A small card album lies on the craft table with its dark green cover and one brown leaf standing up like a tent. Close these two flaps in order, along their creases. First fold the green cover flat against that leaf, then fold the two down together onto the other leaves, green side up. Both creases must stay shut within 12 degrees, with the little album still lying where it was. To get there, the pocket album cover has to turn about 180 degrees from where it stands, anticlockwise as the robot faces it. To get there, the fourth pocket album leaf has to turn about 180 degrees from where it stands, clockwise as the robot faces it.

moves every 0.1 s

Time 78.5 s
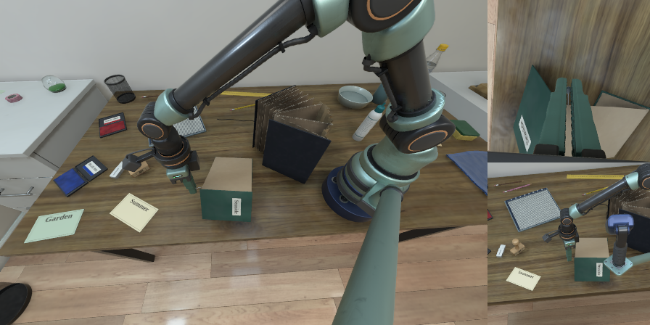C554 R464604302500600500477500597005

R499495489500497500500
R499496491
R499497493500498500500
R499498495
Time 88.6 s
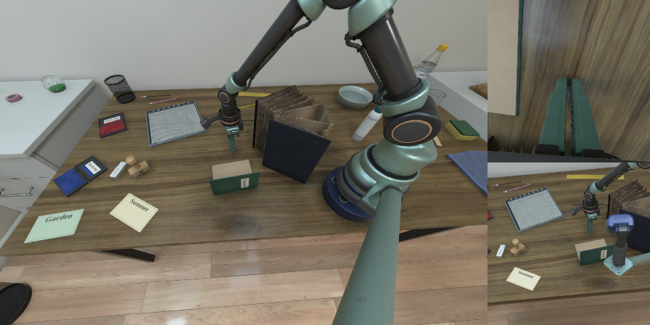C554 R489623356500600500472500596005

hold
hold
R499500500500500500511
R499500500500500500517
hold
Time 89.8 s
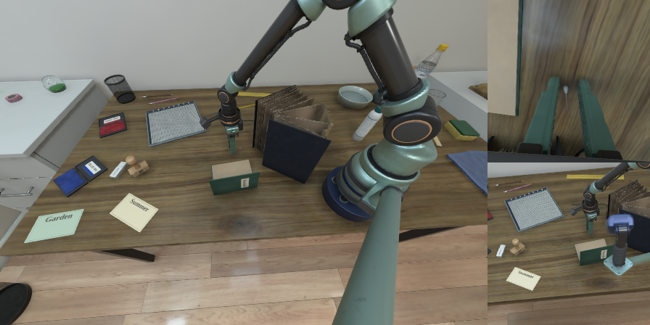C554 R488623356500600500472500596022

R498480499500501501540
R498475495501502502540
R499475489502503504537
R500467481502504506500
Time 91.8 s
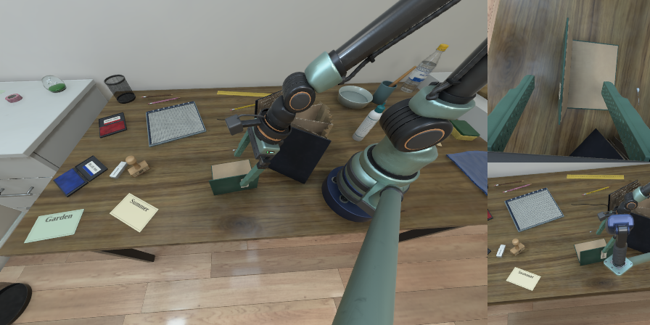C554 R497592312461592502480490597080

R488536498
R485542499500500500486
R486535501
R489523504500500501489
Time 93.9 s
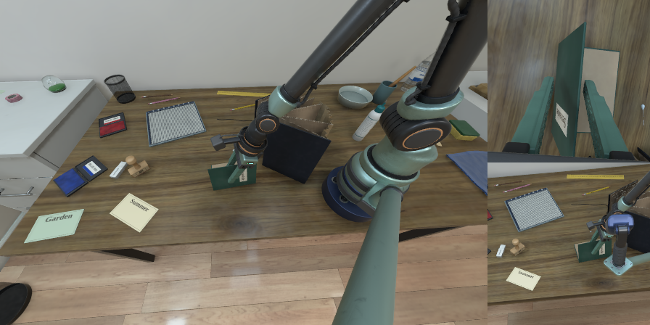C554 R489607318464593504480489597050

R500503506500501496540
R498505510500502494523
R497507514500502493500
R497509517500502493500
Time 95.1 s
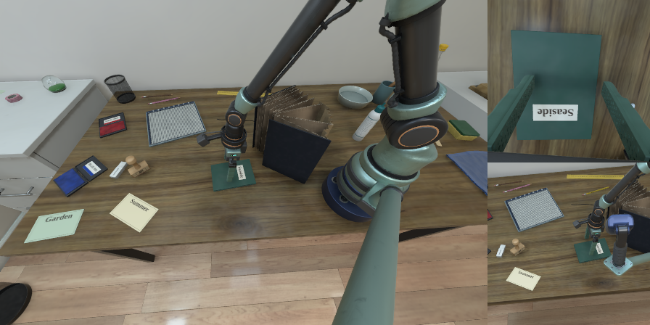C554 R486618330484599503484494598080

R499500506
R499499504
R500500502
hold
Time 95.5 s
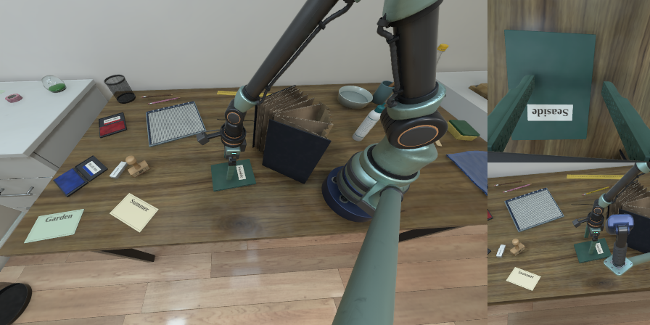C554 R486618332484599504484494598080

hold
R504500495499499496496
R508500491498498491492
R510502489498497489500
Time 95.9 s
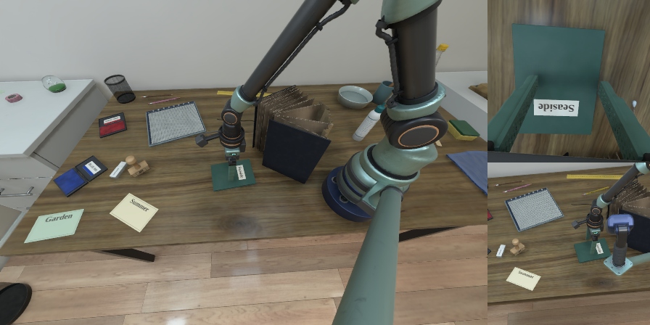C554 R488618330492600502482497598072

R509505489498497490500
R506506493499498494500
R502506498
R500505500
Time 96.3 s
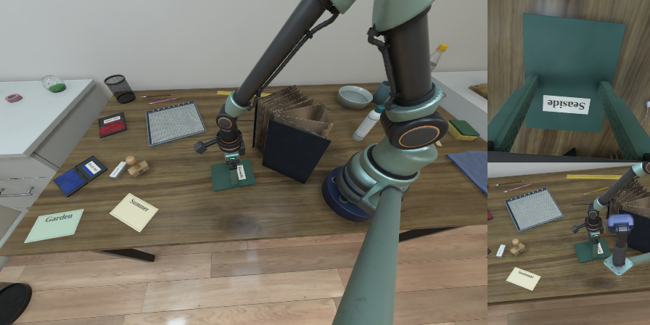C554 R490620327500600500479500598072

R500504500
hold
hold
R500502500500501498500
R499502499499502497500
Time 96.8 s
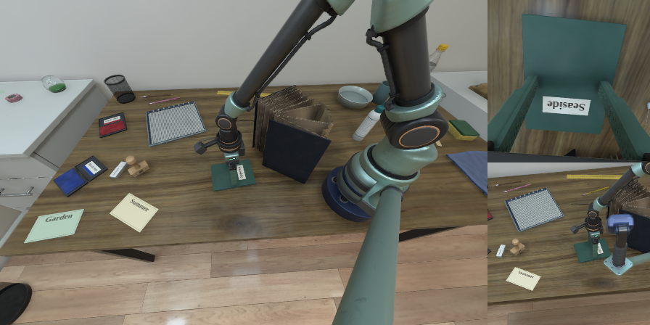C554 R490621327501600500479500598072

R497502499500504498500
R496502498500505499500
R495502498500506499500
R494502498500507499500
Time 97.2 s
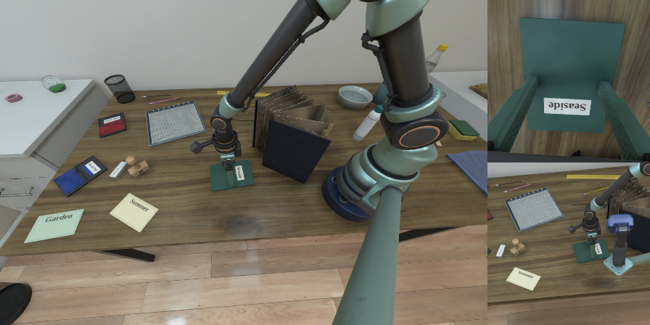C554 R489621327503600500485501599072

R494502498500507499500
R495502498500507499500
R497502499
hold
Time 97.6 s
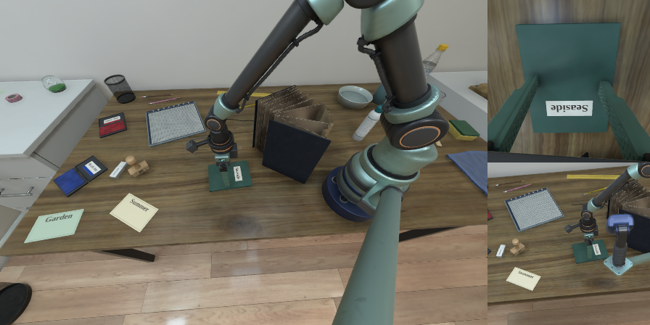C554 R486621326504600499495501600072

hold
hold
R501498500
R500492500500500501508
R498479501501500506500
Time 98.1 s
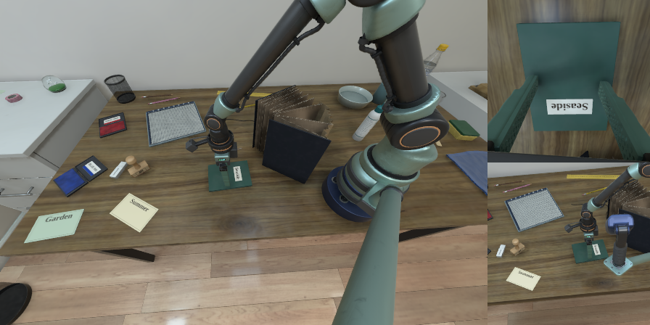C554 R486620326503600499495501600072

R495468501502500512500
R495460499503500516500
R495457496503499517500
R497461495503499517500
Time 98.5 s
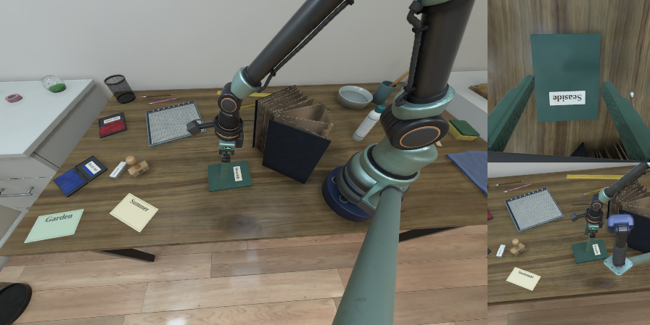C554 R484604325482598503495496600080

R498467496503499516500
R499481497502499510500
hold
R500500500
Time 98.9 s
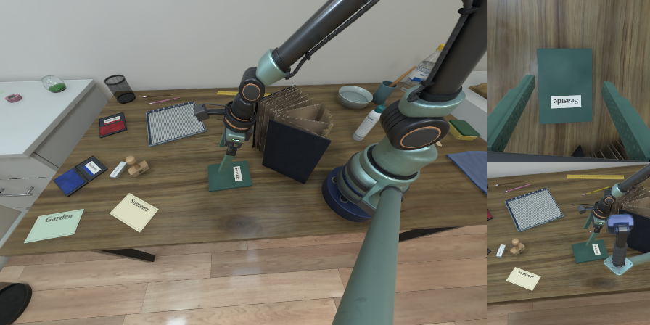C554 R484595324467594505494492600080

hold
R500500500
hold
hold
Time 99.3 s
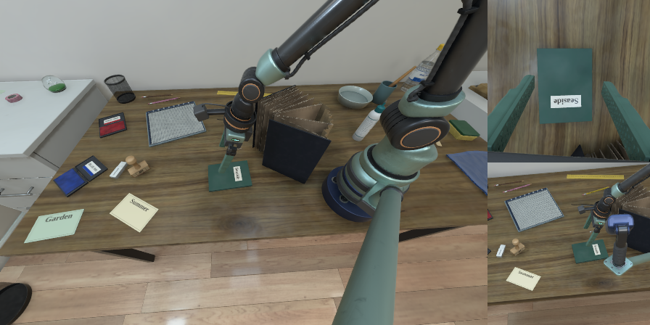C554 R484595324467594505494493600080

hold
hold
hold
hold
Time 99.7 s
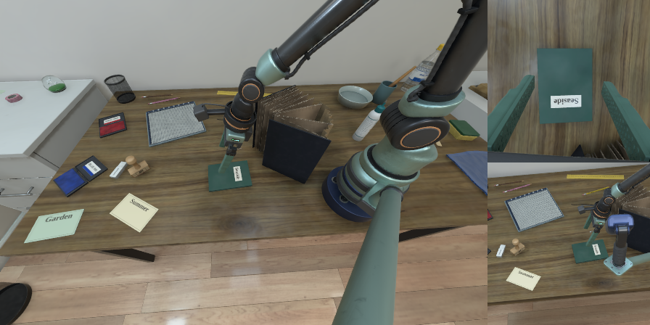C554 R484595324467594505494493600080

done
